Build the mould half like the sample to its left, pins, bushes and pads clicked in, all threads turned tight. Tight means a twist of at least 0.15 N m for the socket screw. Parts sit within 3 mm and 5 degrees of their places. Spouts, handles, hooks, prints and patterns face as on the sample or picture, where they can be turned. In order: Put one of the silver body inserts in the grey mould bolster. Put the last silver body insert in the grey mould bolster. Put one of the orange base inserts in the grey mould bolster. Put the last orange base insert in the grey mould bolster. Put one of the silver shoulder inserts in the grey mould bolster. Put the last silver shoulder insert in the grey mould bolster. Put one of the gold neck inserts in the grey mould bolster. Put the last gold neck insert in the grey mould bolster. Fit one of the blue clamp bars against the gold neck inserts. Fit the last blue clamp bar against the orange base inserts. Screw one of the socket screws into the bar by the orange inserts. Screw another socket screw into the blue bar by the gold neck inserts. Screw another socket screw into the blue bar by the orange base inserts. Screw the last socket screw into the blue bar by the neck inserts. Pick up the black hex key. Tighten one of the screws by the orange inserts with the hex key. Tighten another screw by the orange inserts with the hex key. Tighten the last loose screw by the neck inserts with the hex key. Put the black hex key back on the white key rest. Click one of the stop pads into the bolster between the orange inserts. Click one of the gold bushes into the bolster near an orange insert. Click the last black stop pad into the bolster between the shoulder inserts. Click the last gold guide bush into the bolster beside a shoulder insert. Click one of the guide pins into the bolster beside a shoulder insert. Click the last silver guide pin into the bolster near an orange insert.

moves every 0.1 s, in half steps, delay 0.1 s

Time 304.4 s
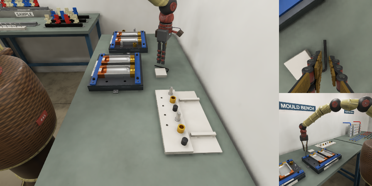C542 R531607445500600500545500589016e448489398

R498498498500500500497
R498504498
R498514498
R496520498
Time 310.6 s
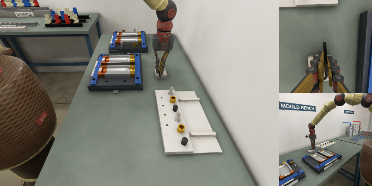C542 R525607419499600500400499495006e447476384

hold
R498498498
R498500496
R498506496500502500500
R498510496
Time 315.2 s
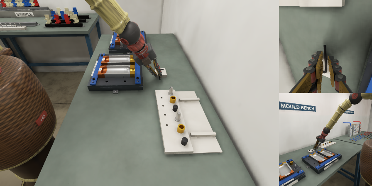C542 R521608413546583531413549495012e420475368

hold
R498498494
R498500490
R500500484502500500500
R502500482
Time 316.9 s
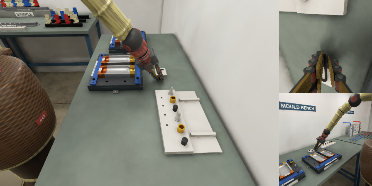C542 R524613411546583532413549496012e422480367

hold
R496496498
hold
hold
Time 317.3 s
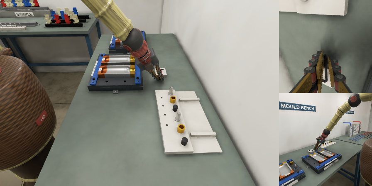C542 R524613411545583532413549496009e422480367

hold
hold
hold
hold
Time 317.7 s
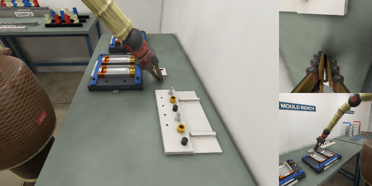C542 R524613411545583532413549496005e422480367

R498486498
R498474498
R498454498e496476500
R496442498
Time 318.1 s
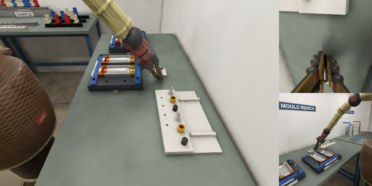C542 R524610411546583532413549496005e421477366

R498428498
R498426498500500500500
R498426498
R498428498
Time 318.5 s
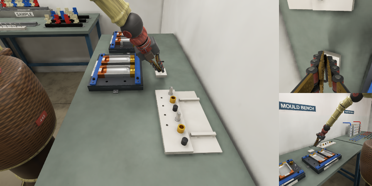C542 R524598411546583532413550496005e419469366

R496432498496496500500
R494438498490492498500
R490456500478484496500
R486476502468476496500
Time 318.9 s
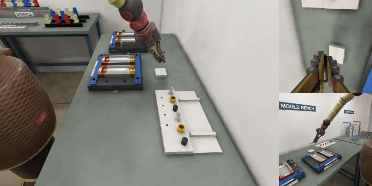C542 R523584411546584530414550490005e417454366

R484490504462470498500
R484494504462470498500
R484496500464470498500
R482496500466470498500
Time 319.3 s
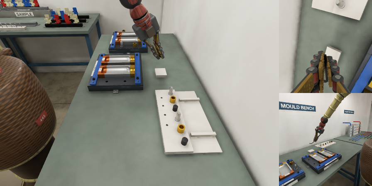C542 R521582412543589516420545461005e420447372

R482496500462468500500
R478496502448454504500
R472496506432440510500
R468496508424432514500
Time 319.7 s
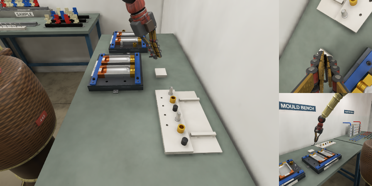C542 R517582413539592499435526428005e420449379

R468496508422432516500
R468496508424432516500
R466496508424432516500
R466494508426432514500
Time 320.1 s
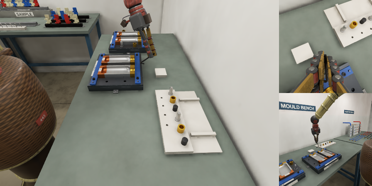C542 R512582415536589471471481406005e420452389

R466494508428432512500
R466496506428436512500
R468496508428440514500
R470498508430448516500
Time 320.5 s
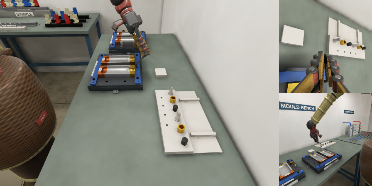C542 R505581417550569447521431431005e416460404

R472504508436456516500
R478522504448468512500
R484538502464480508500
R490552498480490506500
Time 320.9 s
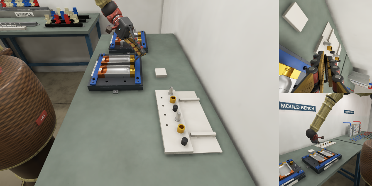C542 R500583419559552438542415469005e415466411

R496554498
R496542498
R496526498
R496508498
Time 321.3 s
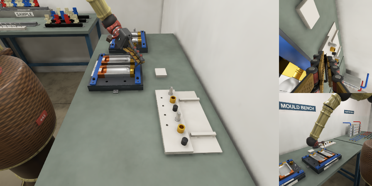C542 R500595419561547436546413479005e417476416

hold
R498496498
hold
hold
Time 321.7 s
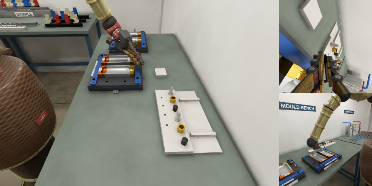C542 R499596419561548437546414479005e418476416

R496496498500496500500
R494496498500492500500
R492496500502482502500
R490496502504474502500
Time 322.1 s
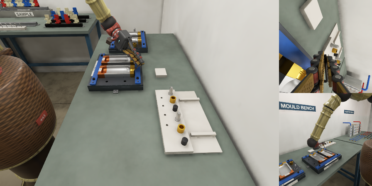C542 R499596419562548438546414480005e417476416

R488496502502466500500
R486498504502464500500
R486504504500468500500
R488508504500474498500
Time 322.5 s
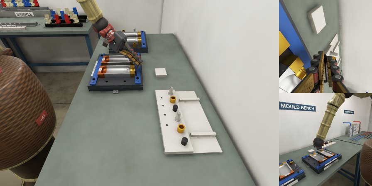C542 R497596420574549454550414489005e413470412

R492508500500484498500
R496502500500490498500
hold
R498498496
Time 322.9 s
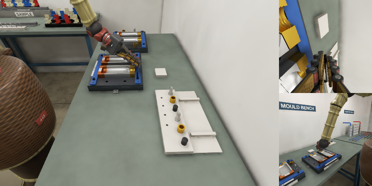C542 R496598421580548465550414496005e411470410

R498500498
R498504498
R498504498
R498504498
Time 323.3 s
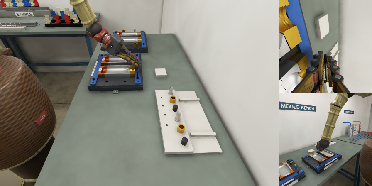C542 R496599421580548464550414496005e412471411

hold
hold
hold
R498496496
R496492496
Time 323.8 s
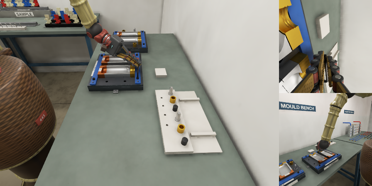C542 R496599421580547464550413497005e412471411

R496490496
hold
hold
hold
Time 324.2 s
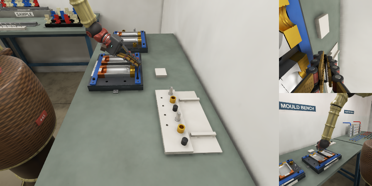C542 R496598421580548465550414496005e411470410

R498500498
R498502498
R496502496
R496502498
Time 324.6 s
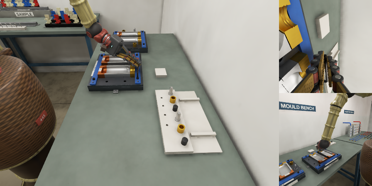C542 R496599421580548464550413497005e411471411

hold
hold
hold
R500500496502504500500
R502500496502508500500
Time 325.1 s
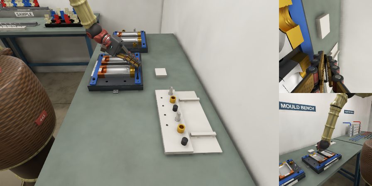C542 R496599421580547464550413497005e412471411

R506500496502514500500
R508498496504516500500
R506498496504514500500
R502496498502510500500
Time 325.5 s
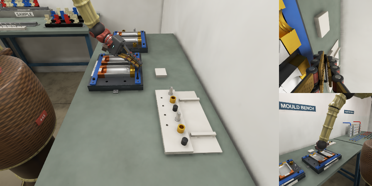C542 R497600421577548457549413492005e413473413

R500496498
hold
hold
R496496498500500500510
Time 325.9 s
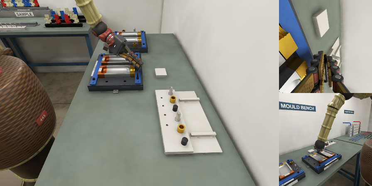C542 R498600421576548455549413490005e414474413

R498496498500502500508
hold
hold
R498494498500500500500
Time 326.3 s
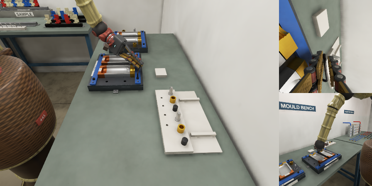C542 R498600421575548455549413490015e414474413

hold
R494494500
R490492502
R484486506500500502500
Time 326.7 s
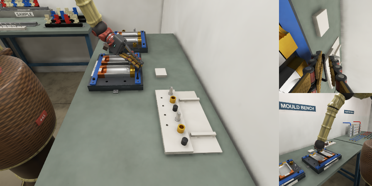C542 R497599421575548455549414490014e413473413

R478482508
R478482506504498508500
R486486498508498518500
R498488488512498528500
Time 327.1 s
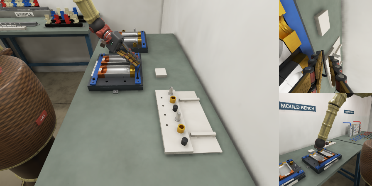C542 R494597422573554457555417488014e411468411

R504492478514498536500
R506492474516496540500
R506490476518496542500
R504490476520496542500
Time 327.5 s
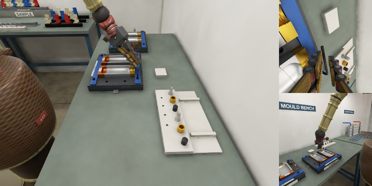C542 R495596418559572464572433483014e413459404

R504490478520494542500
R504492476520494542500
R504492476520494542500
R504492476522494542500
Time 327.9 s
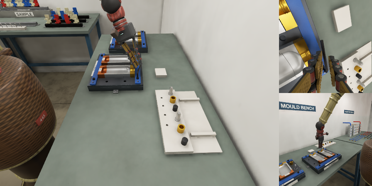C542 R496594414536591478589459479014e418449392

R504490478522494542500
R502490480522494540500
R500492482520494534500
R498492486516494526500
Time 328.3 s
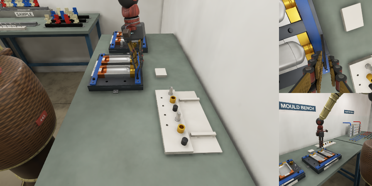C542 R498593410508600495597491479014e428446381

R498492492510496518500
R496496496506498510500
R496498498
hold
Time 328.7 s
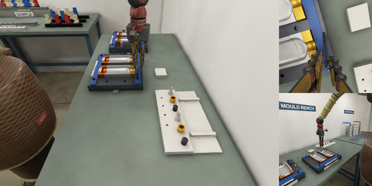C542 R498592409500600500598500481014e431447379

hold
R498496500496498500500
R500498502492498502500
R500498508488496502500
R500502510488496502500
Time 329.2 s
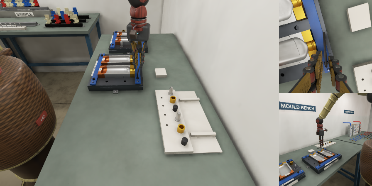C542 R498592409499600497598500482014e431449381

R500506508490496500500
R498512502
R496522498
R498526494
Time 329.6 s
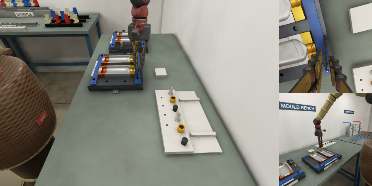C542 R498595411499600491599500484014e433452384

R498522494
R498512496
hold
hold
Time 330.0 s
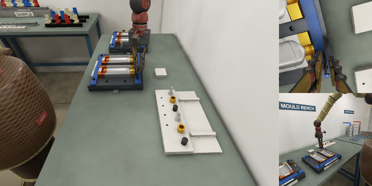C542 R498599410499600491599500484014e434454384

R498496498500500500486
hold
hold
hold
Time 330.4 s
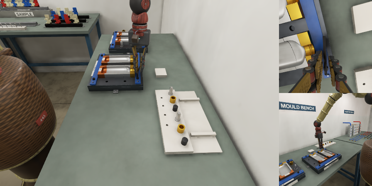C542 R498599410499600491599500484013e434454384

hold
hold
hold
hold
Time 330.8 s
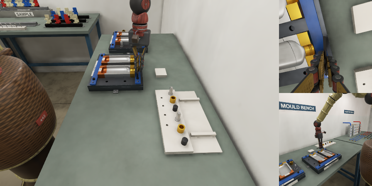C542 R498600410498600491599500484005e434454384

hold
hold
R500496498504508498500
R502494496508520496500
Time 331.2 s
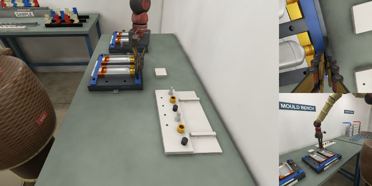C542 R498600410499600491599500484005e434454384

R506494492510536496500
R510496492508546496500
R512498492504544498500
R512500494500536498500
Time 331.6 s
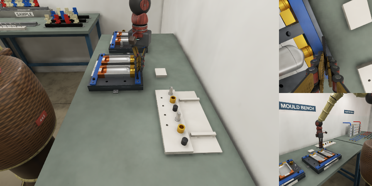C542 R499599409500600498593499463006e435453381

R510500494500524498500
hold
hold
R504500496500498498500
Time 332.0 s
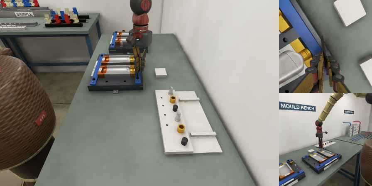C542 R500599409499600498589500455007e435453381

R500500498500484498500
R496500498500478498500
R492498500498478500500
R492498498500482500500
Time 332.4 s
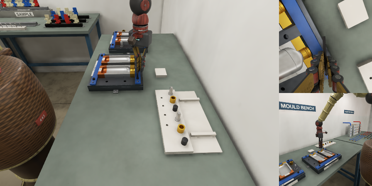C542 R500599409500600498594499466005e434452381

R494498498
hold
hold
R498498498
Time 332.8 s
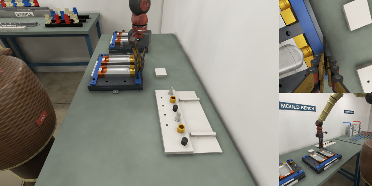C542 R499599409500600498596499471005e434452381

hold
R498494498
R498490498
R498486496
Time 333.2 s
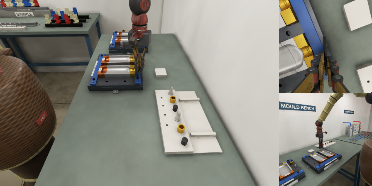C542 R499599409500600498596499471005e434452381

R498486498
hold
R498494498
hold
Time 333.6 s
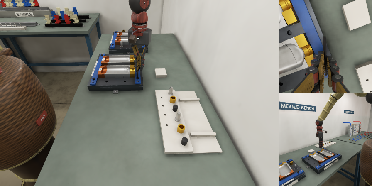C542 R499597409500600498596499471005e433451381

hold
R498488498
R496480498
R490470498500494500500
R476468498500486500500
R452474496500468500500
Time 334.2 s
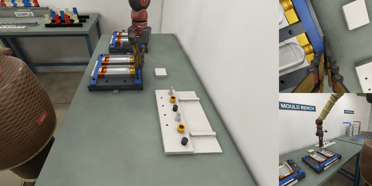C542 R499595409500600498596499473005e432449380

R422486492500450500500
R392492490500430500500
R372494489500418502500
R364496489500410502500
